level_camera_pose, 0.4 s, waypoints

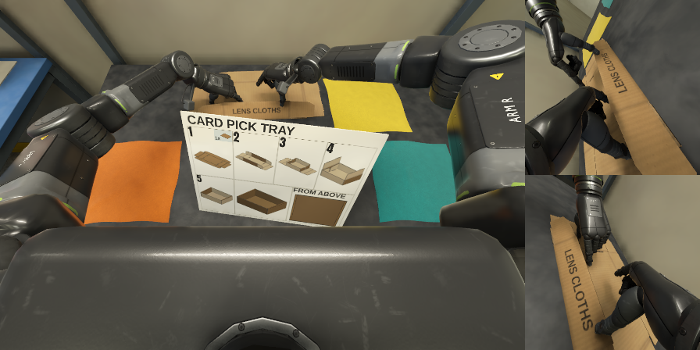R 27 517 538, -12 99 12, -73 -17 67, 71, tips 14 -11 122, 16 106 124, 6 43 74, -10 41 66, -21 39 60. L -134 559 541, 0 95 32, -100 2 -6, 69, tips 16 12 123, 16 -99 125, 6 -44 75, -10 -40 66, -22 -39 60. Base. Head 0 66. Camera 574, 0 92 39, 100 0 0
R507629385488599512427483567071t500500500i500500500m500500500r500500500l500500500 L467640385500595532400502494069t500500500i500500500m500500500r500500500l500500500 B500500500 E500500

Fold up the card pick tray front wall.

R507625381487598512427483566068t499503500m500500499 L466642384499595531400501495053t501496500i504508502r500499500
